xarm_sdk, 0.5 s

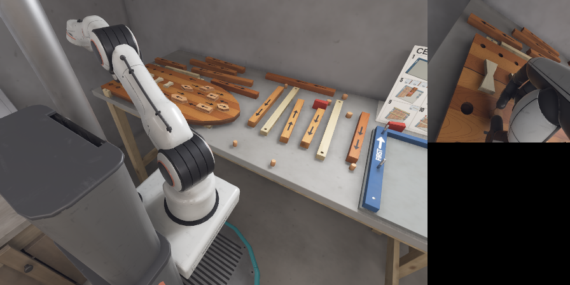R 395 662 904, 1 1 -100, 97 -26 1, 6, tips 24 46 155, 26 82 157, 9 64 89, -14 61 80, -31 59 73. Base. Camera -196 -256 1409, 60 41 -69, 55 -83 -1
arm.set_servo_cartesian([394.9, 662.0, 903.5, 179.6, -0.6, 74.8])
arm.set_gripper_position(35)
arm.move_thumb(24.5, 45.8, 155.2)
arm.move_index(25.6, 81.7, 156.6)
arm.move_middle(9.2, 63.6, 89.2)
arm.move_ring(-14.3, 60.9, 80.0)
arm.move_little(-31.0, 59.4, 72.6)
base.move(0.0, 0.0, 0.0)

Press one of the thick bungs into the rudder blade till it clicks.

arm.set_servo_cartesian([392.8, 661.2, 886.1, 179.8, -0.1, 74.8])
arm.set_gripper_position(0)
arm.move_thumb(27.2, 69.1, 144.1)
arm.move_index(30.6, 59.6, 143.7)
arm.move_middle(9.2, 63.7, 89.1)
arm.move_ring(-14.2, 61.7, 79.5)
arm.move_little(-30.5, 58.8, 72.4)
base.move(0.1, 0.0, 0.0)
